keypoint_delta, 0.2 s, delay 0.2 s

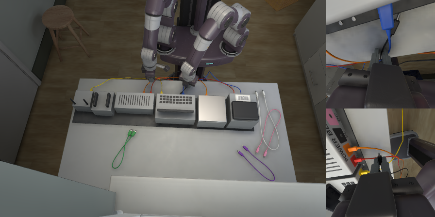R -85 1062 657, 0 100 -1, 6 1 100, 10. L 124 1124 654, 8 98 16, -88 -1 47, 13. Base. Camera 1139, -2 91 41, 100 2 0

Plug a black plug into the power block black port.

R500500500501500511500500490 L501501501508499494490499504 B500500500
